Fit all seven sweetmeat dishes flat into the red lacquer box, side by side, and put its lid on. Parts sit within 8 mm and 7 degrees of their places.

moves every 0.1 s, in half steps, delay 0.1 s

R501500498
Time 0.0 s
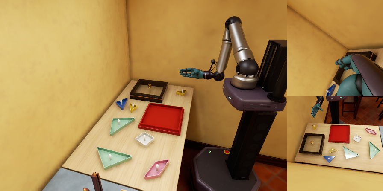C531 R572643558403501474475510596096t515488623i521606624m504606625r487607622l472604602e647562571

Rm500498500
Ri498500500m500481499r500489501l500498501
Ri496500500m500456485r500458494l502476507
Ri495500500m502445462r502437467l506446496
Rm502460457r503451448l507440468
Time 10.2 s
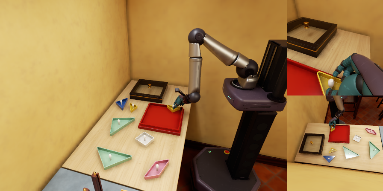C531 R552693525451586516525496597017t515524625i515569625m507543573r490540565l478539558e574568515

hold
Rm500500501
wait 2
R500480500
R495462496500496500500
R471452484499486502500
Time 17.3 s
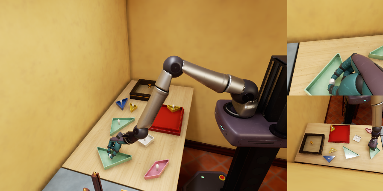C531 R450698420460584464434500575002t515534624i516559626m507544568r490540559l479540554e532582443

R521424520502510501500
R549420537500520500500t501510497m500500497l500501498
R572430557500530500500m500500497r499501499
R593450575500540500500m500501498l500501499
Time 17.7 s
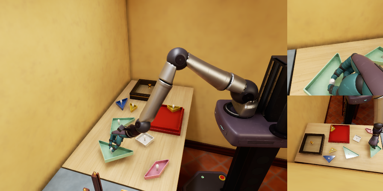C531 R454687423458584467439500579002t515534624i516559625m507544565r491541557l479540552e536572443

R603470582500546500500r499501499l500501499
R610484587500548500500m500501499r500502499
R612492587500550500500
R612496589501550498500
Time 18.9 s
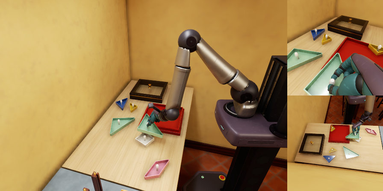C531 R505681466447584507514500599003t515534624i516559625m507545563r490543556l478542550e548555452

R610496589501548498500
R610498587501550498500
R608498586500550500500
R608500586500550500500
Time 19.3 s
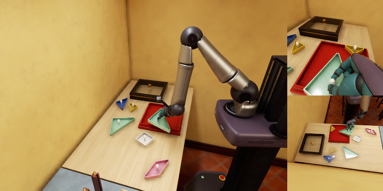C531 R523681480451585521540500592003t515534624i516559625m507545563r490543556l478542550e552554456

R605500585500548500500e523498545
R596502578500544500500e521502545
R583506567501538498500e516506541
R565510551501530498500
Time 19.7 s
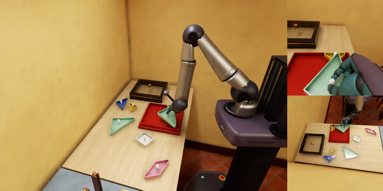C531 R539681494458585533562501578003t515534624i516559625m507545563r490543556l478542550e555553463

R546512534501520498500
R525510519
hold
Rt502510497i501490497
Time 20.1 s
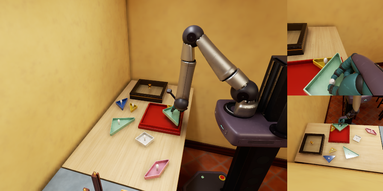C531 R546683500462585537570500571003t515534624i516559625m507545563r490543556l478542550e556554468

hold
hold
R503504499497504497500
R501512498494504492500
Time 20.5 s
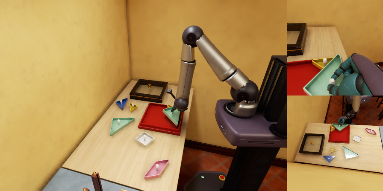C531 R546683500463585538571500571003t516534624i516559626m507545562r490543556l478542550e556555468

R501522498492504491500
R500530500
R506532502497502497500
R509532505
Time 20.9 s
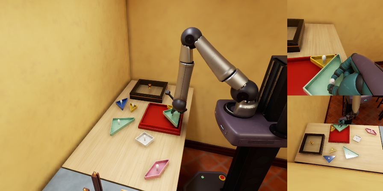C531 R546687500467588535572499569003t516534624i516559626m507545562r490543556l478542550e555557469

R509528505
R507524504t501507498i501492497
Rt500503499i500497499
R504506501t500499500i500501500
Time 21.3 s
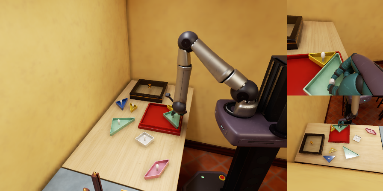C531 R547692501467588535572499569004t516533624i516559625m507545562r490543556l478542550e552562471

Rt500497500i499504500
Rt500496500i499506500
Rt500491500i500510500m500499505r500498504l500499503
Rt500493500i500507500m500499504r500499503
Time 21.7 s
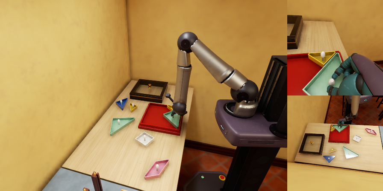C531 R548693501467588535572499569010t516529624i515564625m507545563r490543556l478542551e551562471

Rt500497500m500499507r500498507l501498506
Rm499500506r500500504l500499503
Rm499500506r500500504
Ri500499500m500500502r500500502l500500502
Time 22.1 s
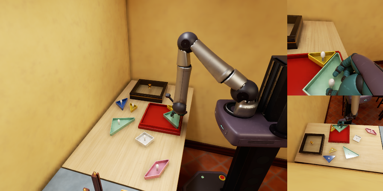C531 R548693501467588535572499569017t516525624i515570626m506544571r490541563l478540556e551563471

Rm500500502r500500502
Rm500500502
Rr500499501l501500502
Rt499500500r500499501
Rr500499501
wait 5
R503500499
hold
hold
hold
R500478500
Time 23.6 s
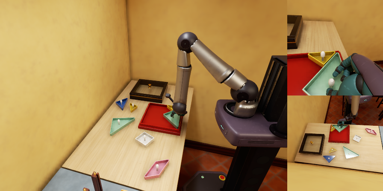C531 R548693501467588535572499569016t515525624i515569626m506544574r490540566l479539559e551563471

R492460499500496500500
R463450498500486500500
R430454496501472503500
R401470495501462503500
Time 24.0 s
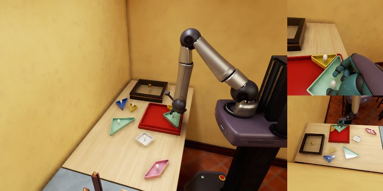C531 R544687501466588534570499572016t515525624i515569626m506544574r490540566l479539559e554558469

R382486493501456503500
R373498494501452503500
R372502494501450504500
R372504494501450504500e485520501
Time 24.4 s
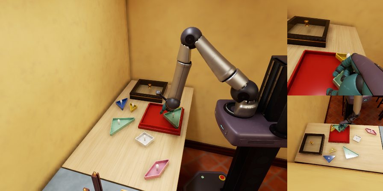C531 R525685499458587525550499586016t515525624i515569626m506544574r490540566l479539559e554556466

R372504494501450504500e485522506
R370506493501450504500
R371506495501450504500
R369506495501450504500
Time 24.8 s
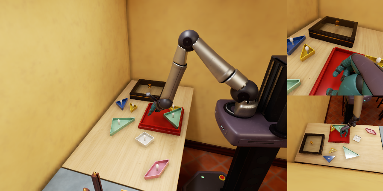C531 R504686498451586513525500597016t515525624i515569626m506544574r490540566l479539559e551559466

R369504495501450504500
R369504495501450504500
R369504495501450504500
R371506495499452504500
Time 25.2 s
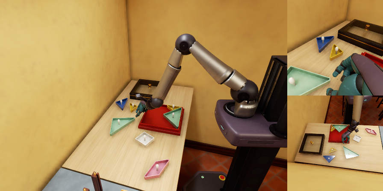C531 R482687497448585499497500600016t515525624i515569626m506544574r490540566l479539559e548564467

R377506495499454504500
R398504498499462504500
R423502498499470504500
R454500500
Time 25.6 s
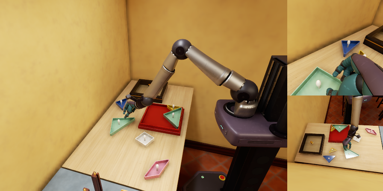C531 R463688496448584486473500596016t515525624i515569626m506544574r490540566l479539559e545570469

R479498499499490502500
hold
hold
hold
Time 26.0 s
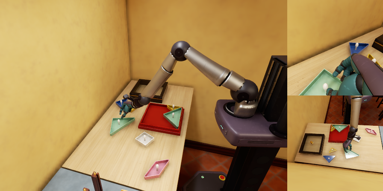C531 R459688495449584482468500595016t515525624i515569626m506544574r490540566l479539559e544573471

hold
R494510498
R487520496
R477536492499500502500
R475546492t500505500i500495500
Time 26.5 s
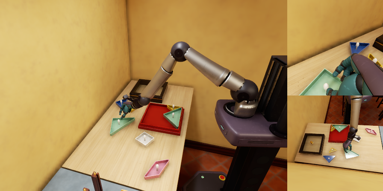C531 R458690495449584482467500595016t515525624i515569626m506544574r490540566l479539559e544574471

R480546491
R489538494t500505500i500494500
R497522497t500504500i500494500
R500510500t500504500i500494500
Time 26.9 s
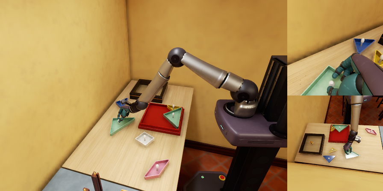C531 R454697494448584482467500595009t515529624i516564626m506544574r490540566l479539559e540582471

Rt500504500i500494500
Rt500499500i501494500
Rt500503499i500497499
Rt500508497i501493497m500500498r500500499l500500499
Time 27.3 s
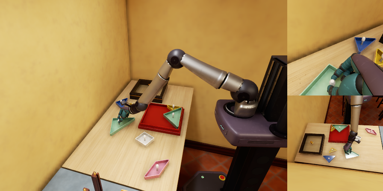C531 R454698494448583482468500595005t515531625i516558626m506544574r490540566l479539559e540583471

Rt501514496i502490496m500500497r500500497l500500497
Rt501514496i502488496m500500497
Rm500500497r500500497l501500497
Rm500500497r500500497
R502496501t501512497m500500497l501501498
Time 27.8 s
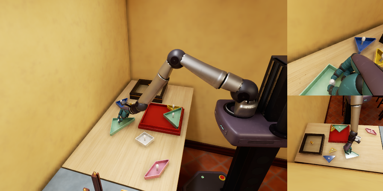C531 R454698494448584482468500595003t515533624i516557626m506544571r490540563l479539556e540583471

R502484501i502489496m500500497r500500497l500500498
R504468499
R511444499502504501500t501511497m500500497r500501497l500500498
R522426497502510501500
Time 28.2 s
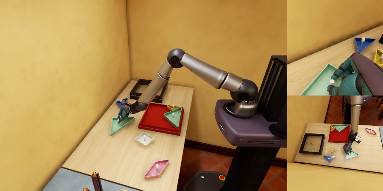C531 R454697494448584482467500595003t515532624i516557626m506544567r490540559l479540554e540582471

R548422495500522500500i501490496m500500497l500501498e523422468
R576430493500532500500m500500497r499501499e526422464
R597452492500540500500m500501498l500501499
R606472491500544500500r500501499l500501499
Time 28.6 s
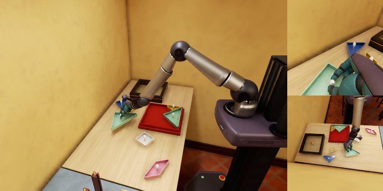C531 R460686493446583487477500597003t514532624i516557625m506544564r490541557l479541552e544570466

R610488492500548500500t503512497r500501499
R611498490500548500500
R611500490501548498500
R611502490501548498500
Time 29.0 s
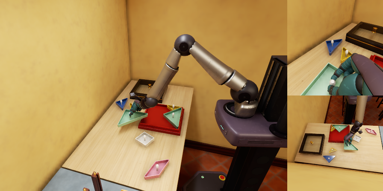C531 R477682493444583501502500600004t515532625i516557625m506545563r490542556l478542551e546562461

R611500490501550498500
R611502490500550500500
R611502490500550500500
R610502492500548500500
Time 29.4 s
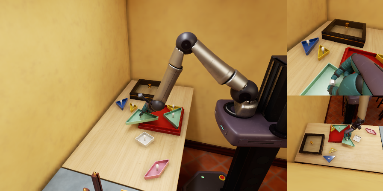C531 R494683492447583516528500596004t515532625i516557625m506545563r490542556l478542551e547559458

R608502491500548500500
R604502490501546498500
R595502491501544498500
R584500494501538498500
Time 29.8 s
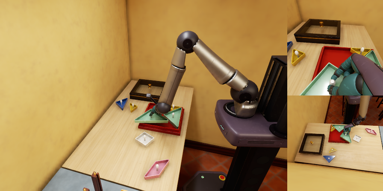C531 R511683491453583529552500585004t515532625i516557625m506545563r490542556l478542551e548558457

R564500496498530499500
R547500497500522500500
R528500497
R515500499500506500500
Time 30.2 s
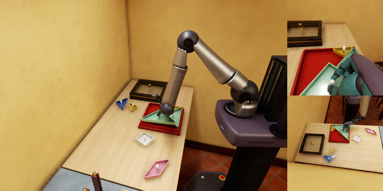C531 R523683490459583537567500574004t515532625i516557625m506545563r490542556l478542551e548558457

R506498500
hold
hold
R504504501493502502500
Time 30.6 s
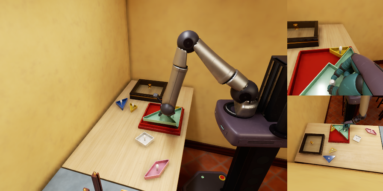C531 R525683490460583538569500572004t515532625i516557625m506545563r490542556l478542551e548558457

R504510501487502506500
R506520502487502506500
R504528499490500505500
R505532497
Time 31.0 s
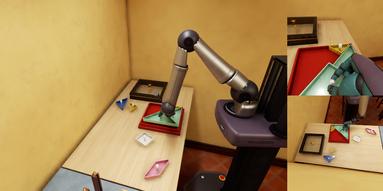C531 R525686490459584534570505572004t515532625i516557625m506545563r490542556l478542551e549557458

R508532494
R508528494497500501500
R508524494t502509498i501493498r500501500
R506516496t501503499i500498499
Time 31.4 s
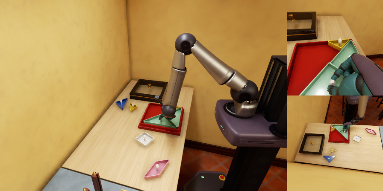C531 R526691489458585532569507572004t515532625i516557625m506545563r490542556l478542551e547561459

Rt500499500i500501500r500499500
Rt500497500i500503500r500499500
R503502499500500500500t500495500i500505500
Rt500491500i499511500m500498503r500499504l500499503
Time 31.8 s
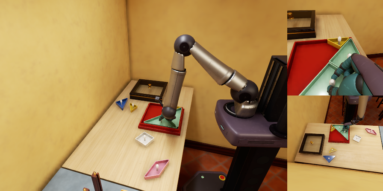C531 R526692489458585532570507571007t515530625i516560626m506545563r490542556l478542551e545563459

Rt500495500i499508500m500499503
Rm500499507r500499507l501498506
R502498501m500500504l500499503
Rr500500504
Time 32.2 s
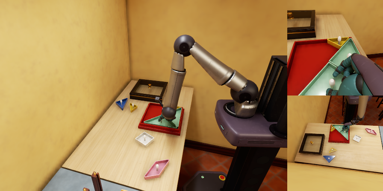C531 R526693489458585532570507571017t515524625i515569626m506543568r490540562l479540556e545563459

Rm500500502l500500502
Rr500500502
Rm500500502
Rm500500502l501500502
Rm500500502
Rm500500502
Rm500500502
R502496501
R503478499
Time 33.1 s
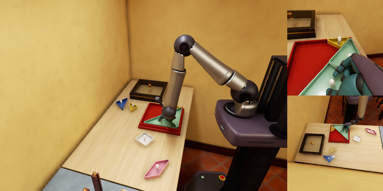C531 R526693489458585532570507571017t515524625i515569626m507543573r490540566l479539560e545563459

R501460490500496500500
R499452458500486500500
R495456420503474499500
R493472388503464499500e501478446
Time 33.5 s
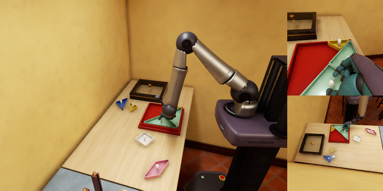C531 R526688487457585531568507573017t515524625i515569626m507543574r490540566l479539560e548559458

R492488371503458499500e487494437
R491498362503454499500e480506432
R490504358503452499500
R490506358503452499500
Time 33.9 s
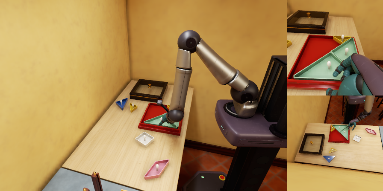C531 R524685467452585523551506586017t515524625i515569626m507543574r490540566l479539560e547556448

R491506356503452499500
R490506358503452499500
R492508358503452499500
R490508358503452499500
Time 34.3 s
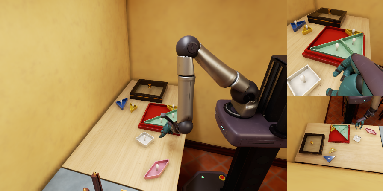C531 R522686444449585511526503596017t515524625i515569626m507543574r490540566l479539560e544559435

R490506358504454501500
R491506360504454501500
R491506367502456501500
R493504388502462501500
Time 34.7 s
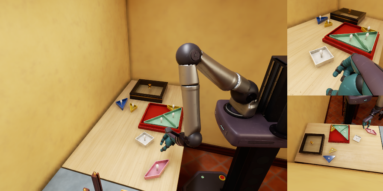C531 R520687420448585499500501600017t515524625i515569626m507543574r490540566l479539560e542563422

R494504416502470501500
R498500449
R500500475500490500500
hold
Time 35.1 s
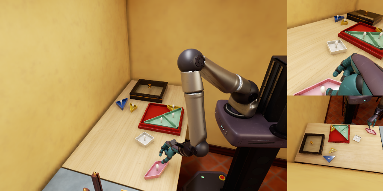C531 R518688404448585491482500598017t515524625i515569626m507543574r490540566l479539560e542565414

hold
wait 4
R501498504
hold
hold
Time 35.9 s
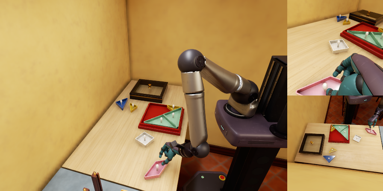C531 R518688403449585490480500598017t515524625i515569626m507543574r490540566l479539560e542565413

hold
R495510503
R487522500
R477538499
R474548496t500506500i500494500e475550494
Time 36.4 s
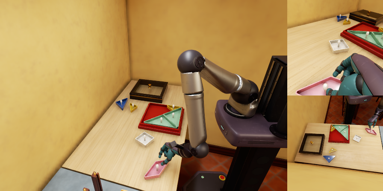C531 R517689403449585490481500598017t515524625i515569626m507543574r490540566l479539560e542566413

R478546497
R487538500t500506500i500494500
R496524501t500505500i501494500
Rt500503500i501494500
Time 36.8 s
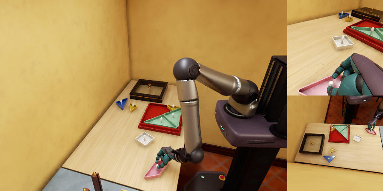C531 R513697402449585490481500598008t515530625i515564626m507543574r490540566l479539560e538573412

Rt500500499i501494500
hold
Rt500507498i500495498
Rt501513497i501492496m500500497r500500497l500500498
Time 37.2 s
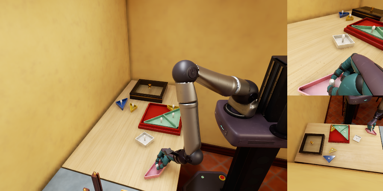C531 R513698402449585490480500598005t515530624i516558626m507543574r490540566l479539560e537575412

Rt501516496i502489495
Rt501514496m500500497r500500497l501500497
R503494503t501512497m500500497r500500497
R502480507t501510497i502489497m500500497r500500497l501500498
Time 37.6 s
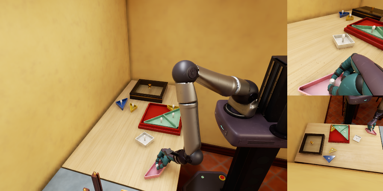C531 R513698402449585490480500598002t515534624i516558625m507543571r490540563l479539557e537575412

R501460515i502490497m500500497r500500497l500500498
R498444546500496500500t501509497i501491497m500500497r500500497l500500498
R495436580500492500500t501509498m500500497l500500498
R494442614500490500500t501508498m500500497r500501497l500501498
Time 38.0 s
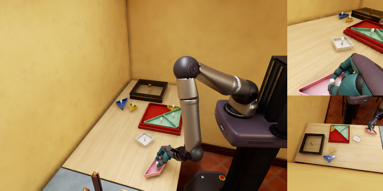C531 R513694404449585489480500598002t515534624i516559626m507543567r491540560l479539554e539570414

R494452633500488500500m500500497l500501498
R494462645500488500500m500501498
R495466650500488500500i501492498r499501499l500501499
R494470652500488500500
